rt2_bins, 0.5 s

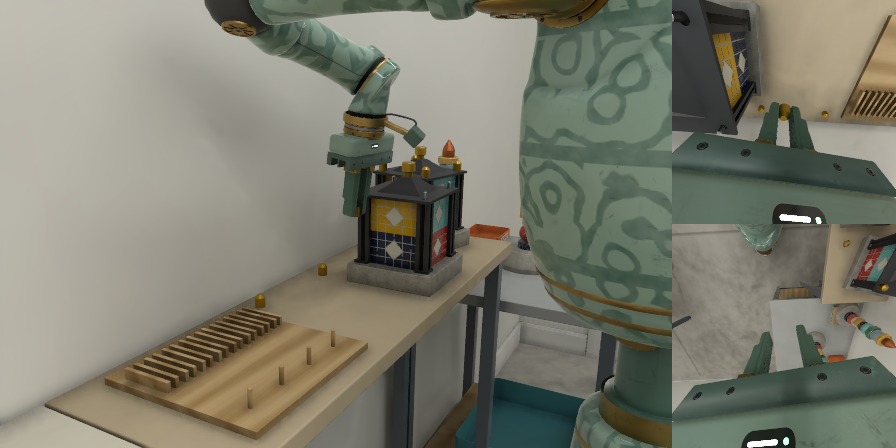R 361 -347 372, 1 0 -100, 78 62 1, 34. L 446 152 152, 13 4 -99, -32 95 0, 16. Base. Camera -383 701 379, 82 -51 -25, -53 -85 0

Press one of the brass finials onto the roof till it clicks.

0 128 128 128 128 128 128 175 100 57 170 126 128 112 255 128 128 128
